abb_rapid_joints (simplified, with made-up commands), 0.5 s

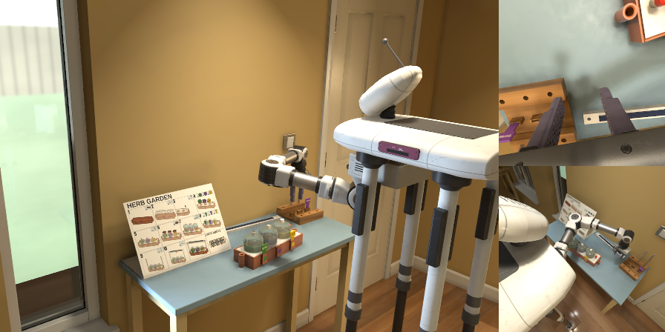R joints -35 96 89 104 84 90 109, 713 -148 158, 0 0 -100, -3 100 1, 46. Torso joints 682. Base. Camera -710 1349 900, 74 -62 -28, -64 -77 3
MoveAbsJ [-34.9,96.3,89.2,104.2,83.7,89.5,108.8], v10, fine, tool0;
g_MoveTo 45.9;
Set_torso [682.4];
Set_base [0.0,0.0,0.0];

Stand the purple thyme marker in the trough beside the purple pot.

MoveAbsJ [-14.4,94.6,92.1,81.0,85.3,88.8,113.4], v300, fine, tool0;
Set_base [-0.1,0.0,0.0];
